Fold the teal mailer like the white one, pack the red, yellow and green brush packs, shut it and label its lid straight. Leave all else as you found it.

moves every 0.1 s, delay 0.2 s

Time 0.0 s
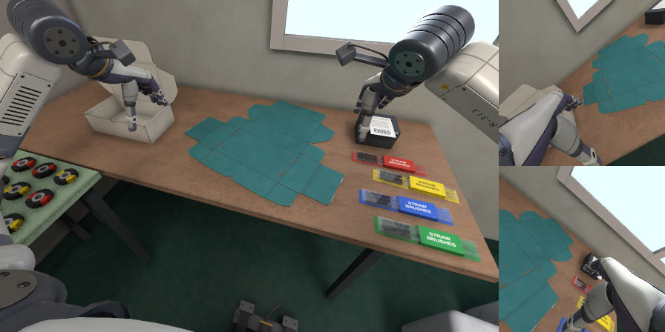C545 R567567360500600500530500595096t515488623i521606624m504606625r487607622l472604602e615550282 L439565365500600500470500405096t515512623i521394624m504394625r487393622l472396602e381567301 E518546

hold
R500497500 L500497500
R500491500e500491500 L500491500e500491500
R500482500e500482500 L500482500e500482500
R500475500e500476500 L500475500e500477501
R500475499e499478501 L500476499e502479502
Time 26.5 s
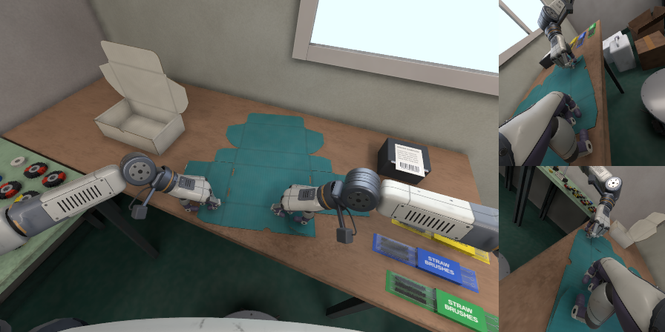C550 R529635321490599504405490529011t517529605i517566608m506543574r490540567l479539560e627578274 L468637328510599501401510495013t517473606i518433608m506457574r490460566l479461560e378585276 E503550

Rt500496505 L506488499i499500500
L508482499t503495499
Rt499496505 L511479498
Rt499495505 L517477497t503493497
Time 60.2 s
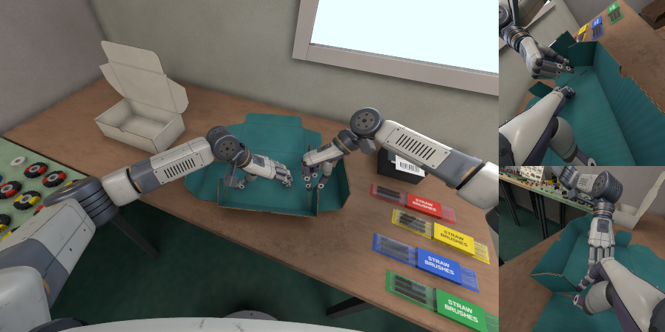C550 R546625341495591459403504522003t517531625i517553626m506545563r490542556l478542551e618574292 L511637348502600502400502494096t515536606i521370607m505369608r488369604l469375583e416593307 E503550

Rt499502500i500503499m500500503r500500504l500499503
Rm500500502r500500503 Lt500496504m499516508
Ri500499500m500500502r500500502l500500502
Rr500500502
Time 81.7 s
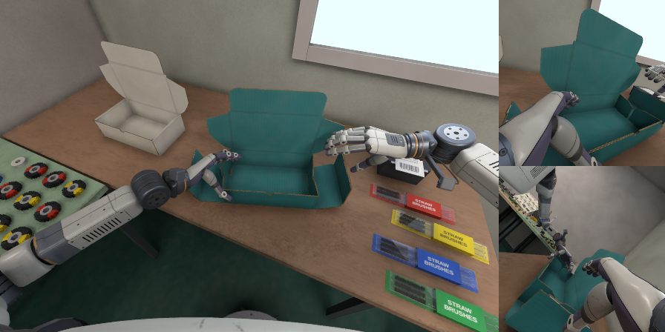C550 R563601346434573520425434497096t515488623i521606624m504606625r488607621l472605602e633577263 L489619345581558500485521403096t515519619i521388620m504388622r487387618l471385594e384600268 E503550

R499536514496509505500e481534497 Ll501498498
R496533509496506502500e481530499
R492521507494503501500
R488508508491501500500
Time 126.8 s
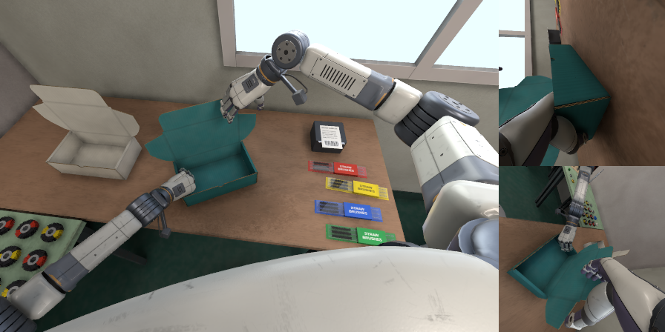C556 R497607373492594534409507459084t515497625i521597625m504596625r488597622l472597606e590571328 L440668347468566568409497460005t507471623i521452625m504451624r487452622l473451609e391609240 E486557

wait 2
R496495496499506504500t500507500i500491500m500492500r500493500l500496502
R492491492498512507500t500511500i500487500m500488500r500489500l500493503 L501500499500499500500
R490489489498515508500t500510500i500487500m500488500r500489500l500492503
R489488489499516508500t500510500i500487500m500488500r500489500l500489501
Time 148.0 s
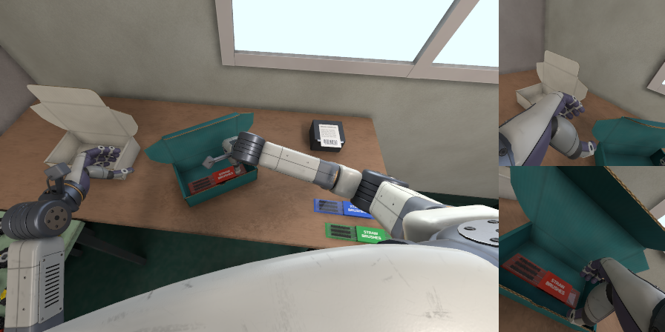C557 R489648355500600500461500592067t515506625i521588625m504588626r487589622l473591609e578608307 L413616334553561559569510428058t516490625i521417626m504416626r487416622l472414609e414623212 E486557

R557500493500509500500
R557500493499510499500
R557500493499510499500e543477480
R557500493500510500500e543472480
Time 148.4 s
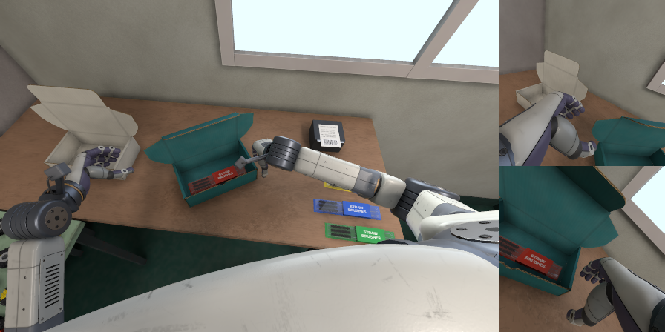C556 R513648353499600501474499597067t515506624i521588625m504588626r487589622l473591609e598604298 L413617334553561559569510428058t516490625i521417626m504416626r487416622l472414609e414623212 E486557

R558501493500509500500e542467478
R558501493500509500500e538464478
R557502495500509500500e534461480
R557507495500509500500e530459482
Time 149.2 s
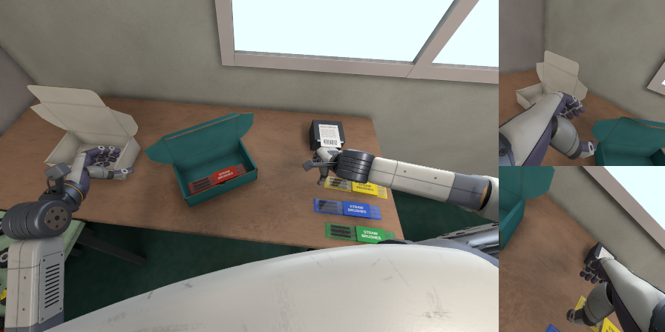C556 R562650348500600500502500600067t515506624i521588625m504588626r487589622l473591609e630575281 L413617334553561559569510428058t516490625i521417626m504416626r487416622l472414609e414623212 E486557

R557510496500509500500
R557510496500509500500
R544508497500506500500
R522504499
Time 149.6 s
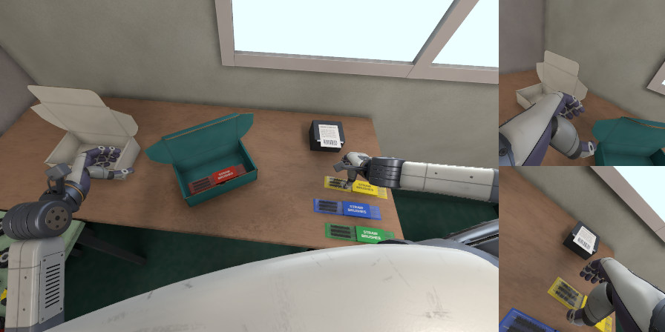C556 R586655346500600500515500599067t515506624i521588625m504588626r487589622l473591609e635558279 L413617334553561559569510428058t516490625i521417626m504416626r487416622l472414609e414623212 E486557

R505501500500501499500
hold
hold
R505516502t500504500i500495500m500495500r500496500l500495501
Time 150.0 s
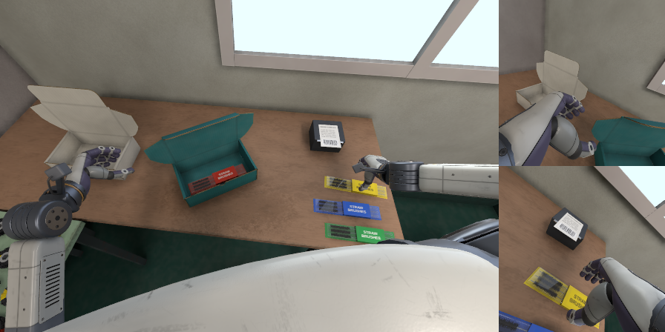C557 R598657346500600500520500598067t515506624i521588625m504588626r487589622l473591609e636551279 L413617334553561559569510428058t516490625i521417626m504416626r487416622l472414609e414623212 E486557

R509530503500499500500l500495501
R507532502t500504500i500495500m500495500r500495500l499497500
R503525501t500504500i500495500m500495500r500495500l499501499
R500518500t500504500i500495500m500495500r500495500l499503498
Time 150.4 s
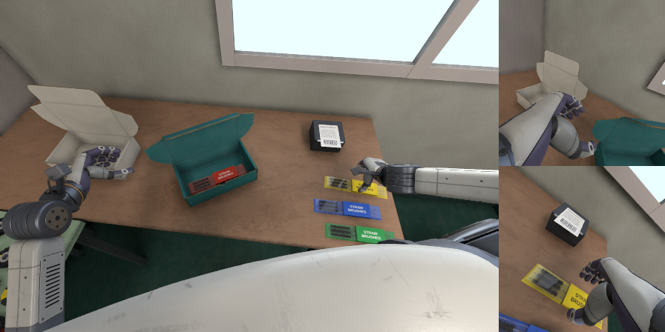C556 R600663346500600500520500598061t515508624i521584625m504584626r488586622l474584610e636558278 L413617334553561559569510428058t516490625i521417626m504416626r487416622l472414609e414623212 E486557

R499513500500500500500t500504500i500495500m500495500r500495500l499507498
R500507500t500504500i500495500m500494500r500495500l499508498
Rt500504500i500495500m500494500r500495500
Rt500499500i500499500r500495500
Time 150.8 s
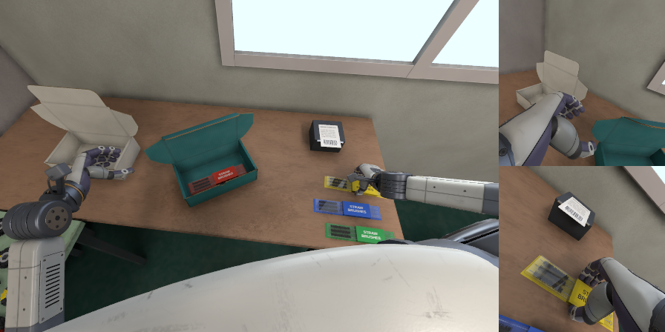C556 R601672347500600500520500598051t515513624i521578625m504578626r488580622l473583611e634566276 L413617334553561559569510428058t516490625i521417626m504416626r487416622l472414609e414623212 E486557

Rt500503500i500499500m500499500r500494500
Rt500510499i500497499m500499499r500496500
Rt501516498i500494499m500497499r500498499
Ri500494499m500496499r500496499
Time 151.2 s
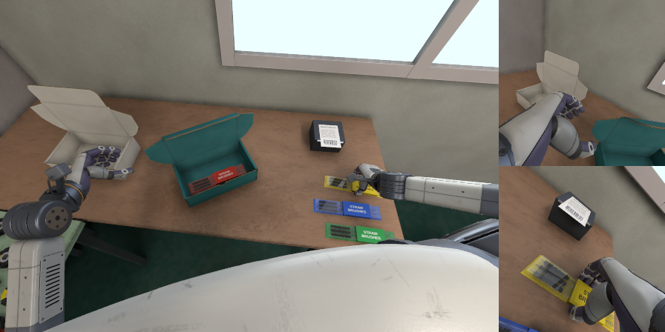C556 R601672347500600500520500598048t515512625i521576625m504575626r488574622l472590609e634566276 L413617334553561559569510428058t516490625i521417626m504416626r487416622l472414609e414623212 E486557

R500499500t500516498i500493499m500495499
R500489500i500492499r500497499
R498478500
R487475501500498500500
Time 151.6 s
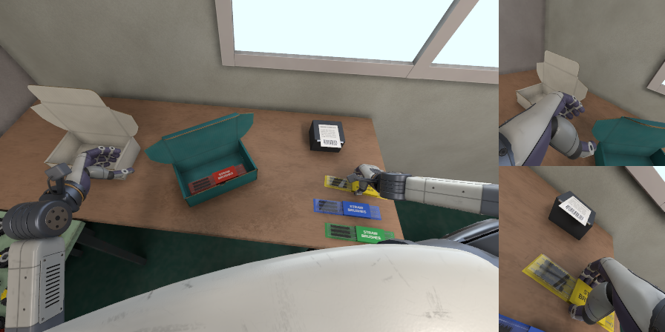C556 R601672347500600500520500598046t516515624i521575625m504575625r487574622l472590609e634566276 L413617334553561559569510428058t516490625i521417626m504416626r487416622l472414609e414623212 E486557

R473479501500496500500
R460483502500494500500
R452486503500493500500
R449488503500493500500
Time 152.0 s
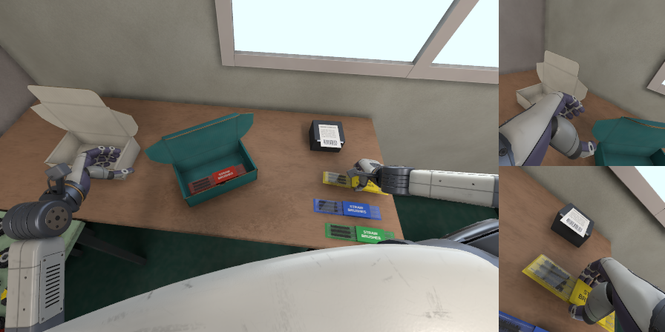C556 R595663347500600500517500599045t516514624i521575625m504575625r487574621l472590609e635560278 L413617334553561559569510428058t516490625i521417626m504416626r487416622l472414609e414623212 E486557

R448488503500493500500
R448487503500492500500e488529509
R448487503500492501500
R448488502500492501500
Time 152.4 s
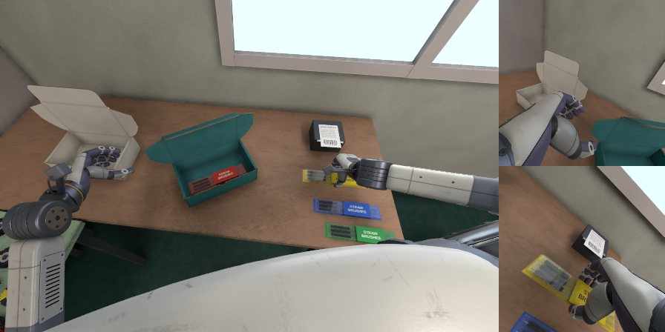C557 R574657348501600500507500600045t516514624i521575625m504575625r487574621l472590609e632571279 L413617334553562559569510428058t516490625i521417626m504416626r487416622l472414609e414623212 E486557

R449488502500493500500
R448488502500493500500
R447489503500492500500
R447494503500492500500e467530521
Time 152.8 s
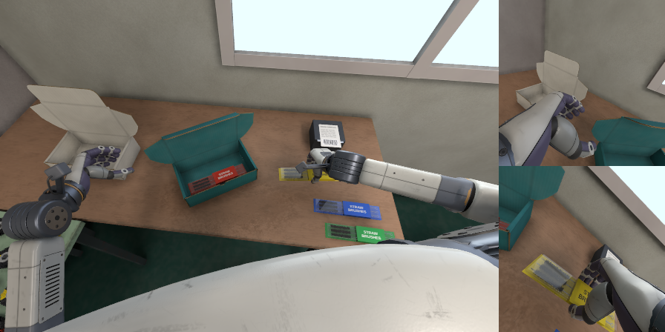C557 R552652349500600500495500600045t516514624i521575625m504575625r487574621l472590609e624584284 L413617334553561559569510428058t516490625i521417626m504416626r487416622l472414609e414623212 E486557

R446498503500492500500
R446500503500493500500
R446500503500493501500
R445500503500492501500
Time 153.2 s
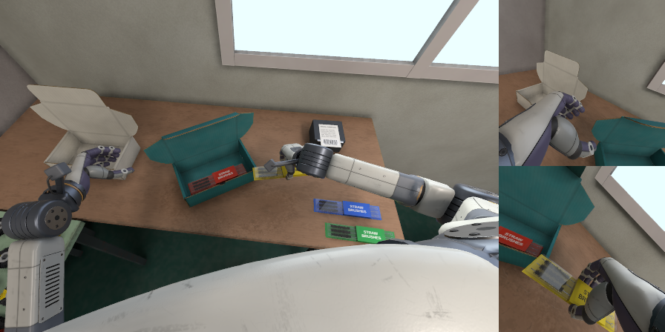C557 R529649350500600500484500599045t516514624i521575625m504575625r487574621l472590609e610598292 L413616334553562559569510428058t516490625i521417626m504416626r487416622l472414609e414623212 E486557

R445500503500492500500t498515498r501498500e457515519
R446500502500492500500e456511519
R446500503500492500500e456509517
R446500503500492500500e455508515
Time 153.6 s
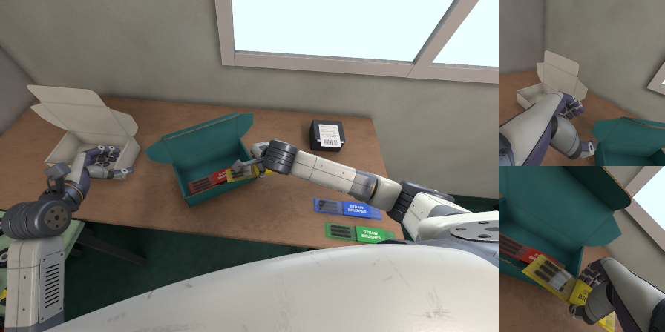C556 R506649351500600500473500596045t515514624i521575625m504575625r487574622l472590609e592607300 L413616334553562559569510428058t516490625i521417626m504416626r487416622l472414609e414623212 E486557

R446500503501492501500e454505514
R445500502501492501500e454502513
R449500502500493500500
R468499501500496500500
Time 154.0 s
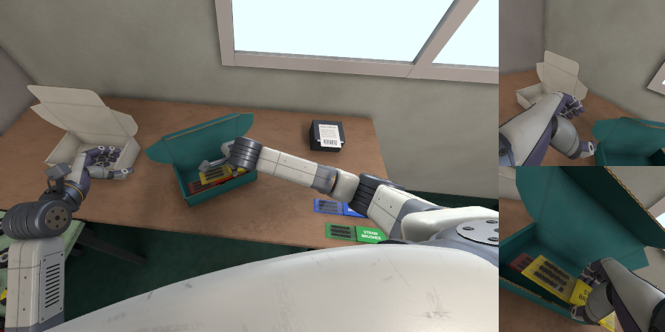C557 R483649352500600500462500592045t514514624i521575625m504575625r488574622l472590609e572610307 L413617334553562559569510428058t516490625i521417626m504416626r487416622l472414609e414623212 E486557

hold
R501500500t501515498m500496499
hold
hold
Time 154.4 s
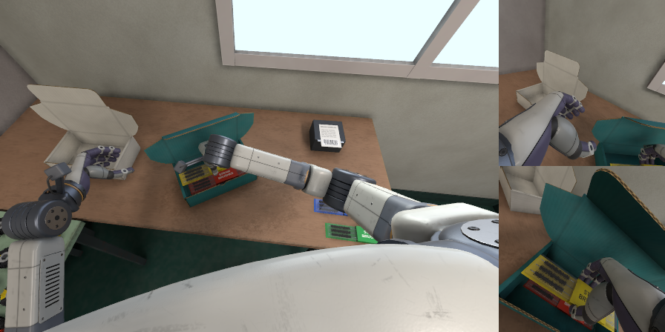C557 R468649352501600500455500590045t514514624i521575625m504575625r488574622l472590609e560610310 L414617334553561559569510428058t516490625i521417626m504416626r487416622l472414609e414623212 E486557

hold
R503512504
R506523508
R506530507
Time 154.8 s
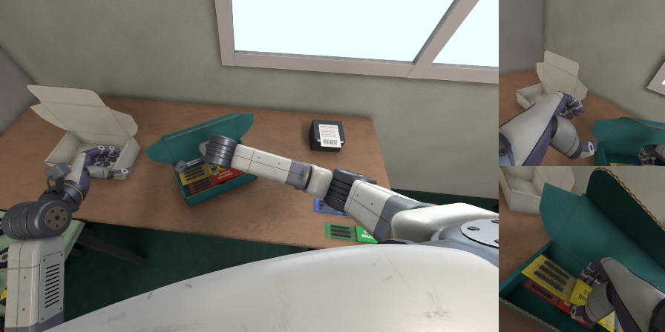C557 R469649353500600500456500590045t515514624i521575625m504575625r488574622l472590609e560610310 L413617334553561559569510428058t516490625i521417626m504416626r487416622l472414609e414623212 E486557

R502530504
R500526502
R500519501
R500515500
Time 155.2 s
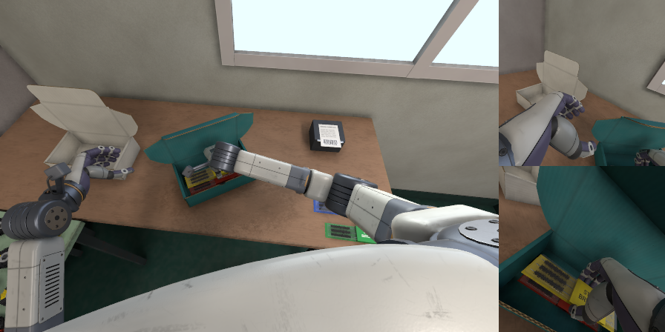C557 R470660355500600500456500590045t515514624i521575625m504575625r488574622l472590609e561612307 L413616334553562559569510428058t516490625i521417626m504416626r487416622l472414609e414623212 E486557

R500513500
R500508500e500499501
hold
hold
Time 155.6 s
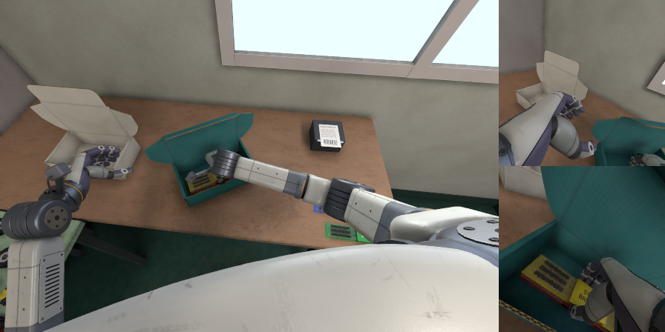C556 R470667355500600500455500590045t515514624i521575625m504575625r488574622l472590609e560614305 L413616334553561559569510428058t516490625i521417626m504416626r487416622l472414609e414623212 E486557

hold
Rt500508500i500496500m500498500r500499500
Rt500501500i500499500m500499500r500499500
Rt500498500i500502500m500502500r500502500l500502499
Rt500496500i500504500m500504500r500505500l500504498
Rt500490500i500512500m500511500r500509500l500507497
Rt500492500i500512500m500512500r500513500l500507498
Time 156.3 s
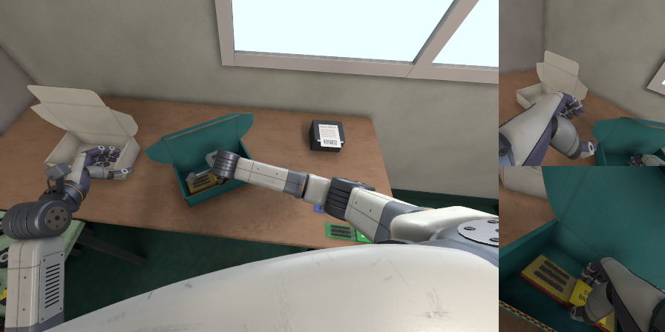C556 R470668356500600500456500590048t515513625i521576625m504576625r488575622l473590609e560613306 L413617334553561559569510428058t516490625i521417626m504416626r487416622l472414609e414623212 E486557

Rt500496500i500508500m500508500r500509500l499504498
R500500500i500502500l499499501
Rl500496502
Rl500497501
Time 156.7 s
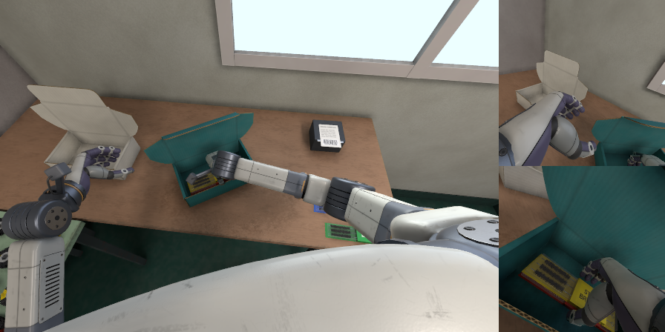C556 R470668355500600500456500590069t515505625i521588625m504588625r488588622l473595607e560613306 L413617334553561559569510428058t516490625i521417626m504416626r487416622l472414609e414623212 E486557

R500491500l500497501
R500476499
R504463499
R510457498
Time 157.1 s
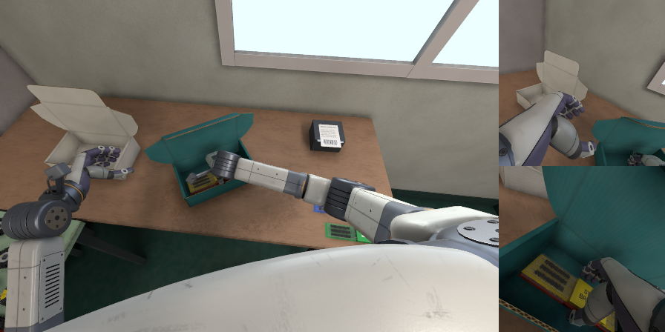C557 R470667355500600500456500590069t515505625i521588625m504588625r488588622l473589609e560613306 L413617334553561559569510428058t516490625i521417626m504416626r487416622l472414609e414623212 E486557

R521463494499502500500
R534476488499504500500
R544489481500505500500e540498490
R549497478500506500500e545498484
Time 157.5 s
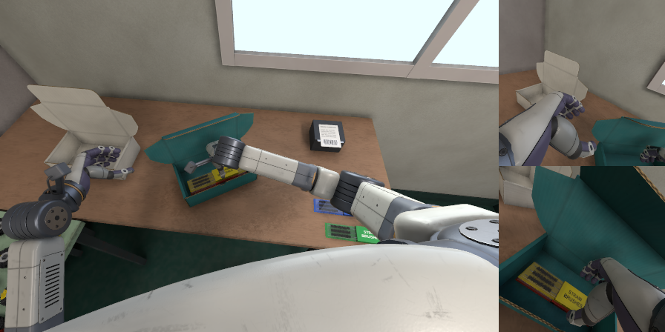C557 R475651354500600500457500590069t515505625i521588625m504588625r488589622l473588610e566610308 L413617334553561559569510428058t516490625i521417626m504416626r487416622l472414609e414623212 E486557

R550500477500507500500e545497480
R550501476499508499500e545495478
R550500477499508499500e544491477
R551501476500508500500e546487475
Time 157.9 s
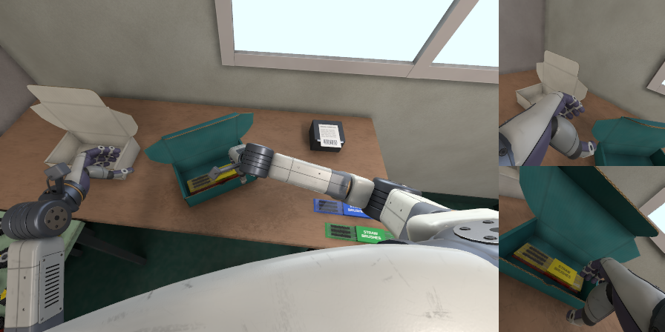C557 R495648345499600500465499594069t515505625i521588625m504588625r488589622l473588610e584610302 L413616334553561559569510428058t516490625i521417626m504416626r487416622l472414609e414623212 E486557

R550501477500507500500
R551500477499507499500
R551500477499508499500
R550500477500508500500
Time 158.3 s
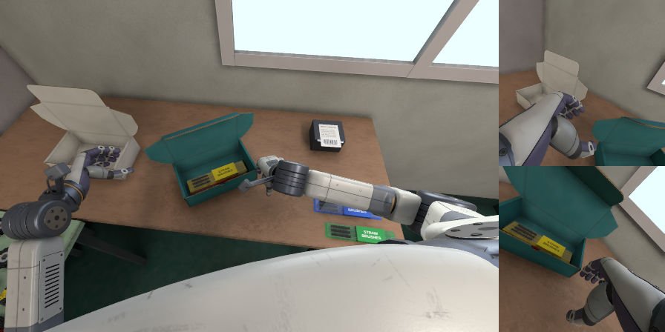C556 R516648336500600500476499597069t515505625i521588625m504588625r488589622l473588610e604604291 L413616334553561559569510428058t516490625i521417626m504416626r487416622l472414609e414623212 E486557

R550501476500507500500
R550502477500507500500
R551505477500508500500
R549508477500507500500
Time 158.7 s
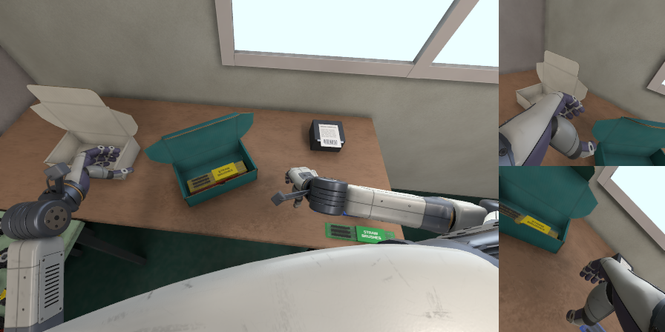C556 R538647326500600500487500599069t515505625i521588625m504588625r488589622l473588610e622590281 L413616334553561559569510428058t516490625i521417626m504416626r487416622l472414609e414623212 E486557

R549510477499507499500
R549510477499507499500
R550510477500508500500
R550510477500508500500
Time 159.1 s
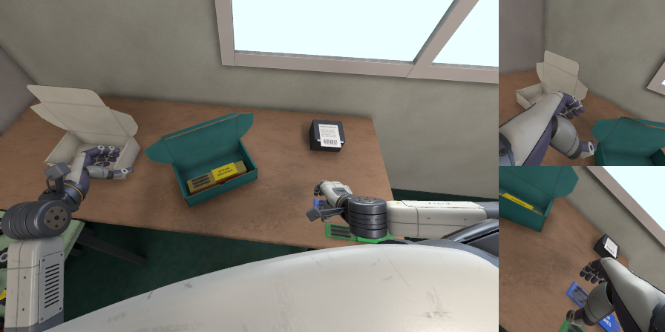C556 R559650316500600500497500600069t515505625i521588625m504588625r488589622l473588610e634567275 L413616334553561559569510428058t516490625i521417626m504416626r487416622l472414609e414623212 E486557

R550510478500508500500
R550510477500508500500
R539508482500506500500
R520504491
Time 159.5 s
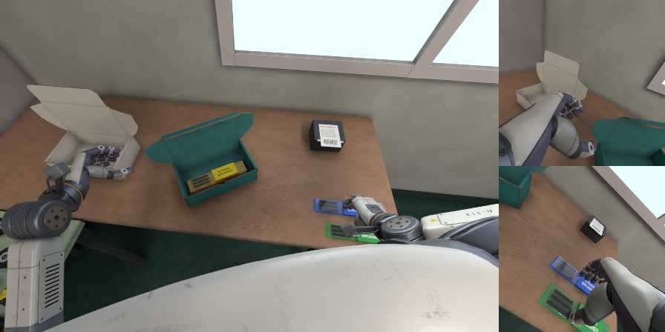C556 R580655306500600500508500600069t515505625i521588625m504588625r488589622l473588610e636547279 L413616334553561559569510428058t516490625i521417626m504416626r487416622l472414609e414623212 E486557

hold
hold
hold
R501515499t500503500i500495500m500495500r500496500l499498500
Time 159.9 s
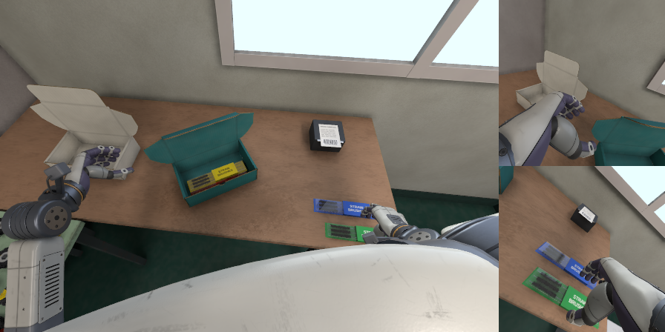C556 R591657302500600501513500599069t515505625i521588625m504588625r488589622l473588610e636542281 L413616334553561559569510428058t516490625i521417626m504416626r487416622l472414609e414623212 E486557

R503530499500501500500l499498500
R503532499t500504500i500495500m500495500r500496500l500500499
R502524500t500503500i500495500m500495500r500495500
R500517500t500503500i500495500m500495500l499503498
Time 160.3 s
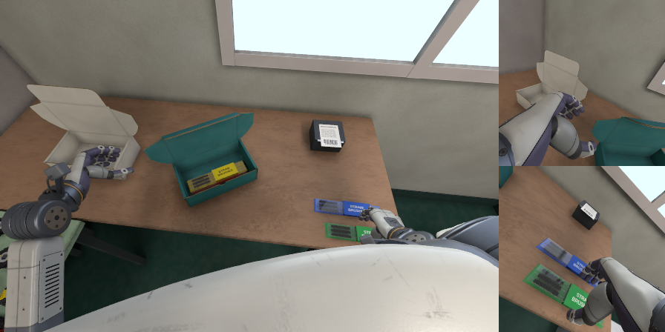C557 R591663301500600500514500599063t515507625i521584625m504584625r488586622l473583611e637548278 L413616334553561559569510428058t516490625i521417626m504416626r487416622l472414609e414623212 E486557

R499513500t500503500i500495500m500495500r500495500l499506498
Rt500504500i500495500m500495500r500495500l499508498
R500502500t500504500i500495500m500495500r500495500
Rt500504500i500495500m500495500r500495500
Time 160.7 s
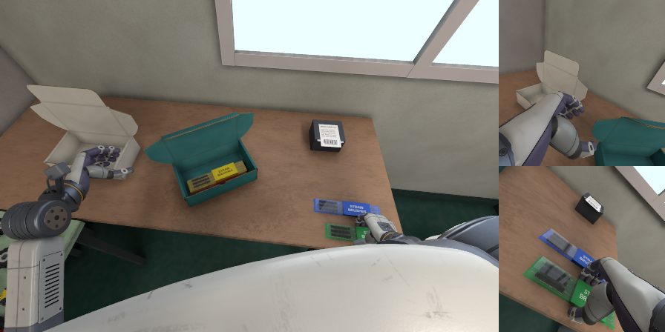C557 R592671301500600500514500599053t515510625i521578626m504579626r488580622l474583611e637557274 L413616334553561559569510428058t516490625i521417626m504416626r487416622l472414609e414623212 E486557

Rt500505500i500495500m500495500r500494500
Rt500500499i500494500m500494500r500494500
Ri500494500m500500499r500499500
R500502499499500500500t500506499i500497499m500499499r500499499
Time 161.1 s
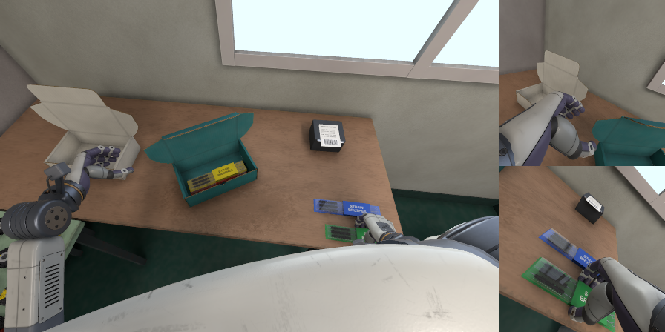C556 R592671302500600501514499599048t515511625i521574626m504574626r488574622l473590609e637557274 L413616334553561559569510428058t516490625i521417626m504416626r487416622l472414609e414623212 E486557

R500500498t500514499i500496498m500499499r500498499
R500490499t500517499i500493498m500496499r500498499
R498478501
R488476506500498500500i500492499m500495499
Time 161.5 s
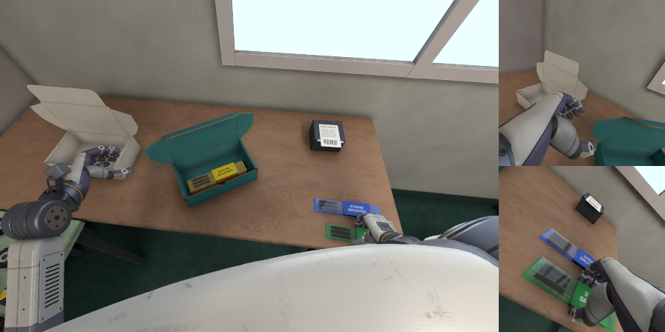C556 R592671301500600500514500599047t515511624i521573625m504573625r488572622l473590609e637557274 L413616334553561559569510428058t516490625i521417626m504416626r487416622l472414609e414623212 E486557

R474480511500496500500
R462486516500495500500
R455490519500494500500
R452491520500493500500
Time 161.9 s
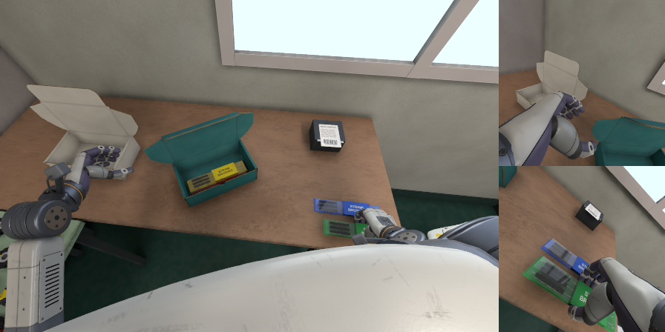C557 R586663304500600500512500599045t516512624i521573625m504573625r488572621l473590609e637551277 L413616334553561559569510428058t516490625i521417626m504416626r487416622l472414609e414623212 E486557

R451491521500493500500e492540497
R451491521500493500500
R450491521500493500500
R451491521500493500500
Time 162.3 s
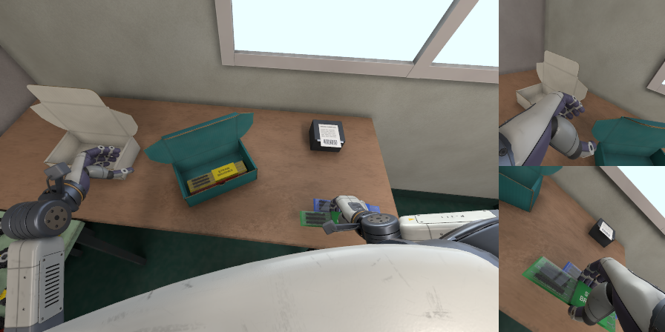C556 R566659312500600500502500600045t516512624i521572625m504573625r488572621l473590609e635565274 L413616334553561559569510428058t516490625i521417626m504416626r487416622l472414609e414623212 E486557

R452491521501493501500
R452491520501493501500
R452491520500493500500e467539520
R451490521500492500500e463535524
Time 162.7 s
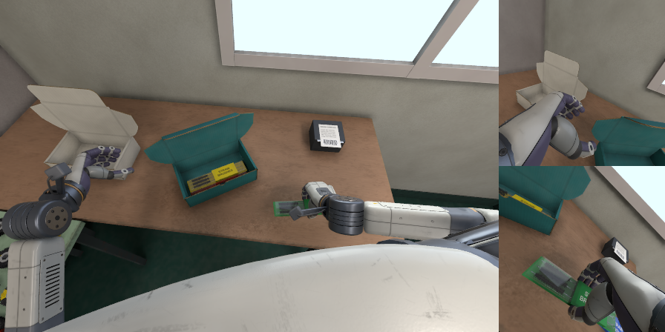C556 R545655321500600500492500600045t516512624i521572625m504573625r488572621l473590609e626586276 L413617334553562559569510428058t516490625i521417626m504416626r487416622l472414609e414623212 E486557

R451491521500493500500e461531525
R451491521500493500500
R452492521501493500500
R450495521501493500500
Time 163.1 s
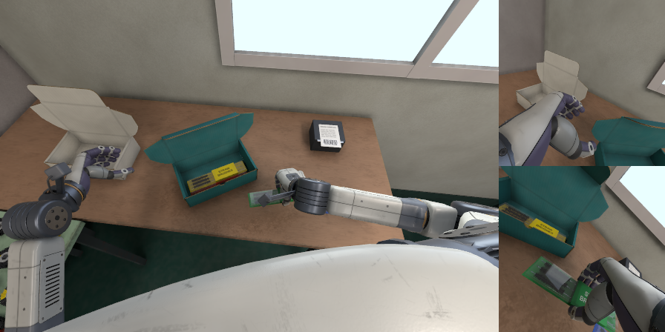C557 R524651329500600500481500598045t516512624i521572625m504573625r488572621l473590609e611601286 L413617334553562559569510428058t516490625i521417626m504416626r487416622l472414609e414623212 E486557

R449498521500493500500
R449499521500493501500t498515499m500495499r500499500
R449500522500493501500e455506524
R450500521500493500500e455501524
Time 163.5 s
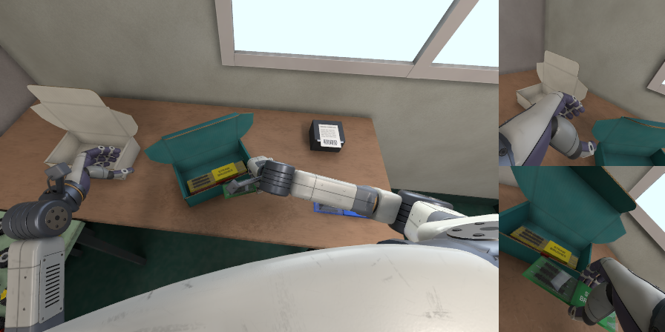C556 R503649338501600500471500596045t516512624i521572625m504573625r488572621l473590609e592610296 L413617334553562559569510428058t516490625i521417626m504416626r487416622l472414609e414623212 E486557

R450500522500493500500
R449500521501493501500
R453500520501493501500t501515498r500498500
R470499512
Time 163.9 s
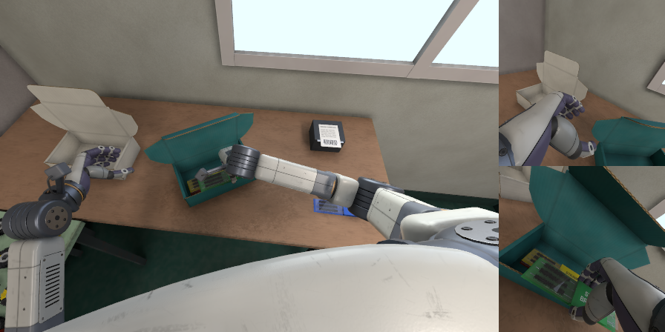C557 R481649347501600499461501592045t514512625i521572625m504573625r488573622l473590609e572611305 L413617334553562559569510428058t516490625i521417626m504416626r487416622l472414609e414623212 E486557

hold
R501500500
hold
hold
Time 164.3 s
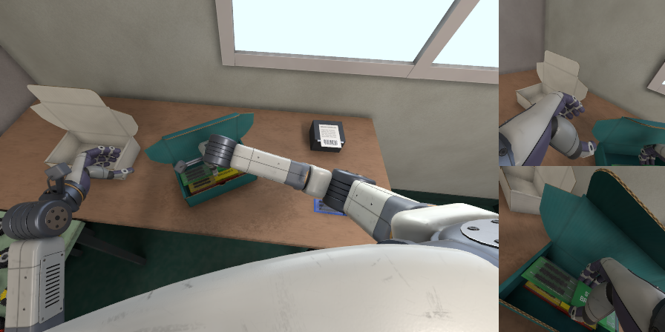C557 R468649353500600500455500590045t515512625i521572625m504573625r488573622l473590609e560610309 L414617334553561559569510428058t516490625i521417626m504416626r487416622l472414609e414623212 E486557

hold
R501515504
R503529507
R504532506
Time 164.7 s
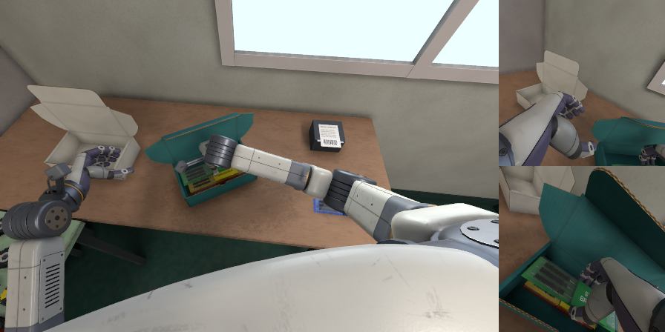C557 R468649353500600500456500590045t515512625i521572625m504573625r488573622l473590609e560610309 L413617334553561559569510428058t516490625i521417626m504416626r487416622l472414609e414623212 E486557

R502526504e500503497
R500520501
R500516500
R500509499
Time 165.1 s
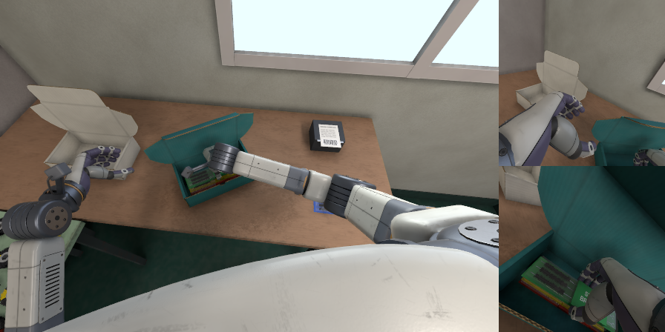C557 R469661355500600500456500590045t515512625i521572625m504573625r488573622l473590609e560612307 L413617334553562559569510428058t516490625i521417626m504416626r487416622l472414609e414623212 E486557

R500503500
hold
hold
Rt500508499i500496499m500497499
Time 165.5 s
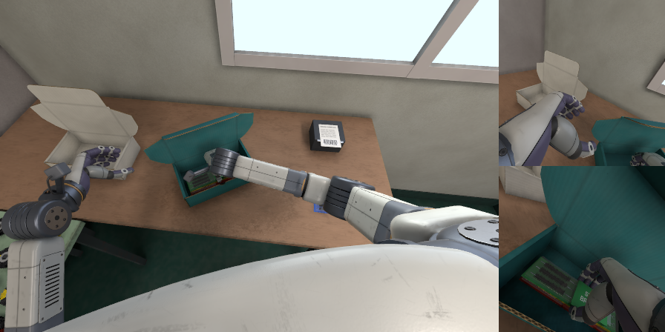C556 R469664355500600500456499590045t515512624i521572625m504573625r488573622l473590609e560613306 L413616334553561559569510428058t516490625i521417626m504416626r487416622l472414609e414623212 E486557

Rt500501500i500501500m500500501r500500501
Rt500498500i500502500m500502500r500502500l500502499
Rt500496500i500504500m500505500r500505500l500504498
Rt500494500i500510500m500510499r500511499l500506498
Rt500497500m500509500l499503499
R500500500t500502500m500505500l499499500
